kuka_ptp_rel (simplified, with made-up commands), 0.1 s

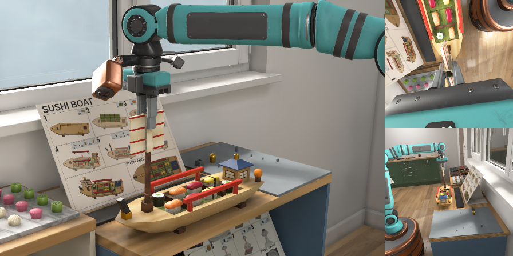R joints -30 4 88 0 89 -68, 610 314 268, -1 -1 -100, -99 -14 1, 17. Camera -448 1062 596, 74 -62 -25, -64 -77 2

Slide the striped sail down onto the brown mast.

PTP_REL {A1 0.03, A2 0.08, A3 1.61, A4 0.01, A5 -1.67, A6 -0.02}
GRIP(12.0)
